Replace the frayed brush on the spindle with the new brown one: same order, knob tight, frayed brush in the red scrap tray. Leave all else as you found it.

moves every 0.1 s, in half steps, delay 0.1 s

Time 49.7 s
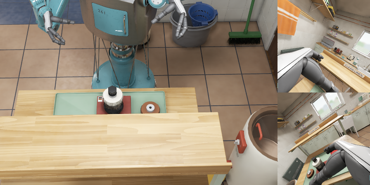C555 R424813552592528473469510405096t515488623i521606624m504606625e384865616 L533759506442540429423502564096t515512623i521394624m504394625e599771589

hold
B502500505
B506501519
B511503537
B515504552
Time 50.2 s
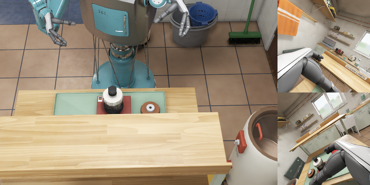C555 R427813549593528476473510404096t515488623i521606624m504606625e385865613 L537759506445540427421502561096t515512623i521394624m504394625e599771590

B518505560
B519505560
B517504554
B513503542
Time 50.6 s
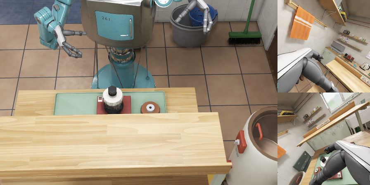C555 R445813532596528493490510401096t515488623i521606624m504606625e391865589 L560759510458540418411501546096t515512623i521394624m504394625e606771604

B507502525
hold
hold
hold
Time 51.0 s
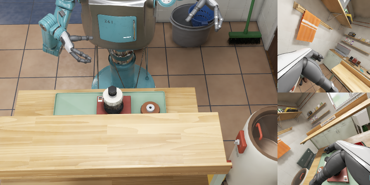C555 R452813527596528500497510401096t515488623i521606624m504606625e395865577 L568759512464540416408501540096t515512623i521394624m504394625e609771611

hold
hold
hold
hold
hold
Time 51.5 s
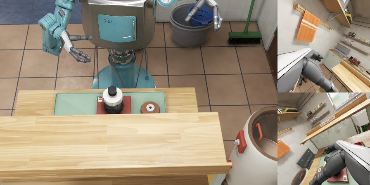C555 R451813527596528499497510401096t515488623i521606624m504606625e395865578 L568759512464540416408502540096t515512623i521394624m504394625e609771610

Li498500500m500513500
Li496500500m500539491
Li495500500m501556468
Lm502547454
Li498500500m502524459
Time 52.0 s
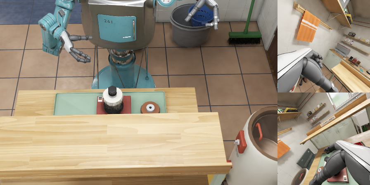C555 R451813527596528499497510401096t515488623i521606624m504606625e395865578 L568759512464540416408502540078t515512623i517395624m505443606e609771610

hold
hold
Lm500500498
hold
Ri498500500m500487500
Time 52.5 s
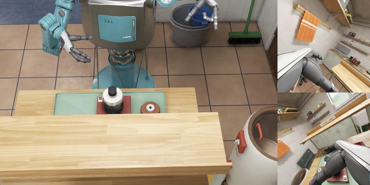C555 R451813527596528499497510401096t515488623i521606624m504606625e395865578 L568759512464540416408502540072t515512623i516395624m506457574e609771610

Ri496500500m500461491
Ri495500500m501443468
Rm502453454
Ri498500500m502476459
